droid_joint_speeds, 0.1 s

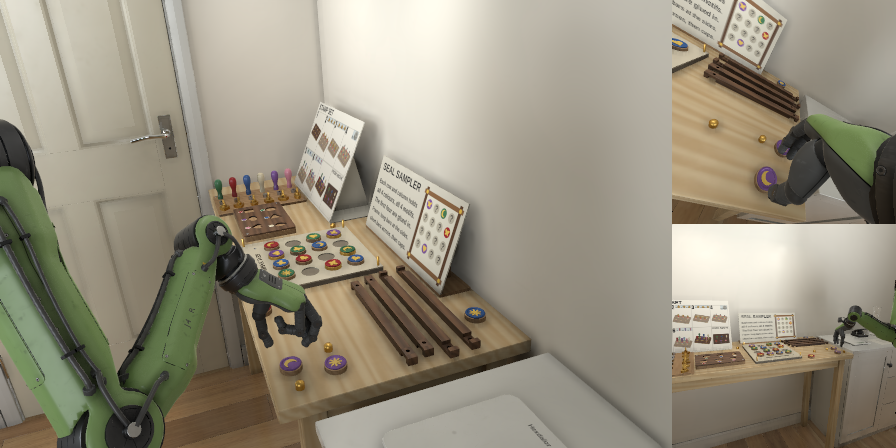R joints -9 32 135 -105 61, 376 -325 65, 0 0 -100, 64 -77 0, 46, tips 15 16 125, 24 78 126, 6 77 125, -10 40 66. Torso joints 688. Base. Camera -131 -828 561, 74 56 -39, 58 -81 -7

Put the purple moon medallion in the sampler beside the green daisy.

[-0.09, 0.01, -0.04, 0.17, 0.00, 0.52, 0.000, 0.000, 0.000, 0.000, 0.000, 0.000, 0.000, 0.000, 0.000, 0.000, 0.000, 0.000, 0.000, 0.000, 0.000, 0.00]
